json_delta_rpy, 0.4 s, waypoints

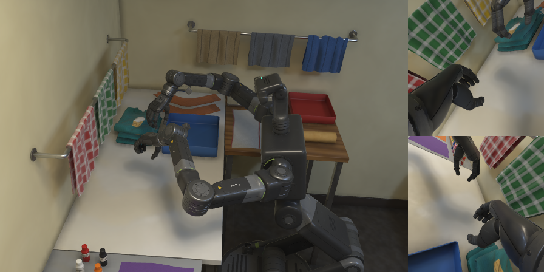R 576 -164 184, 3 8 -100, 54 83 9, 45, tips 15 17 124, 21 76 125, 4 77 125, -12 77 122, -28 78 110. L 583 52 174, 25 -8 -97, -83 49 -25, 38, tips 15 -20 125, 21 -73 125, 4 -73 125, -13 -74 122, -28 -76 109. Base. Camera 224 1502 1246, 7 -83 -55, -99 -12 4

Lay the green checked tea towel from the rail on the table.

{"right": {"position": {"x": 1.9, "y": -0.7, "z": -1.4}, "rotation": {"roll": 0.1, "pitch": 0.0, "yaw": 0.5}, "grip": 0.48, "thumb": {"thumb_x": -0.3, "thumb_y": -0.7, "thumb_z": 0.2}, "index": {"index_x": 0.0, "index_y": -0.2, "index_z": 0.0}, "middle": {"middle_x": 0.0, "middle_y": 0.6, "middle_z": 0.3}, "ring": {"ring_x": 0.0, "ring_y": 0.1, "ring_z": 0.0}, "little": {"little_x": 0.1, "little_y": 0.2, "little_z": 0.0}}, "left": {"position": {"x": 2.1, "y": -0.7, "z": -1.6}, "rotation": {"roll": 0.1, "pitch": 0.2, "yaw": 0.0}, "thumb": {"thumb_x": 0.0, "thumb_y": -0.1, "thumb_z": 0.4}, "index": {"index_x": 0.0, "index_y": 0.2, "index_z": 0.0}, "middle": {"middle_x": 0.0, "middle_y": -0.2, "middle_z": 0.8}, "little": {"little_x": 0.1, "little_y": -0.2, "little_z": 0.0}}, "base": {"forward": -20.9, "left": -2.6, "turn_left": 4.4}}
